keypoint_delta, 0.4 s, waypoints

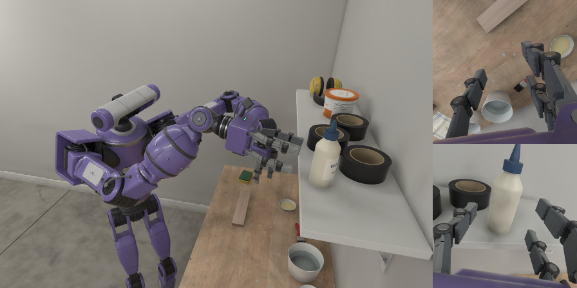R 192 355 588, 91 13 -39, -40 0 -92, 83. L 206 758 1019, 0 100 0, 62 0 79, 60. Camera 1064, 0 50 87, 100 0 0

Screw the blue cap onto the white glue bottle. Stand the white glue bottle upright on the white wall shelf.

R464491516499503500499503500 L500500499
